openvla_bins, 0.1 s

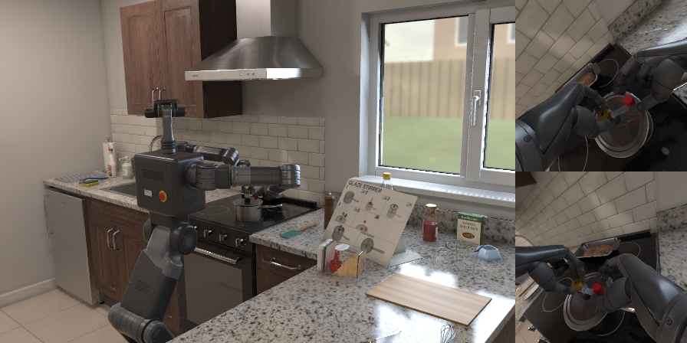R -2 118 2491, -70 38 61, 60 -17 78, 35, tips 15 22 125, 24 72 126, 7 72 125, -10 40 66, -21 39 60. L -54 101 2524, 2 98 20, -66 16 -74, 18, tips 15 -30 124, 24 -63 126, 6 -62 125, -10 -40 63, -21 -39 57. Base. Camera 744, -3 -98 -19

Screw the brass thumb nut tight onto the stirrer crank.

128 128 128 128 128 128 91 128 128 128 128 128 128 128 128 128 128 128 128 128 128 128 128 127 128 127 163 134 7 128 128 128 128 128 128 128 128 128 128 128 127 128 127 128 128 128 128
